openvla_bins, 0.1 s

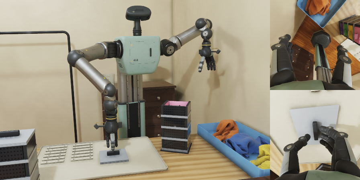R -124 308 1386, 3 99 16, -17 -16 97, 26, tips 0 -23 145, 23 21 147, 0 21 147, -23 21 147. L 483 -143 1705, 3 99 17, -72 14 -68, 126, tips 0 76 145, 23 -74 147, 0 -74 147, -23 -74 147. Base. Camera 607, -3 -99 -17

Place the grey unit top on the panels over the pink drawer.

129 129 129 128 128 128 53 128 128 128 128 128 128 128 128 128 128 128 128 128 128 128 128 128 128 255 128 128 128 128 128 128 128 128 128 128 128 128 128 128 128
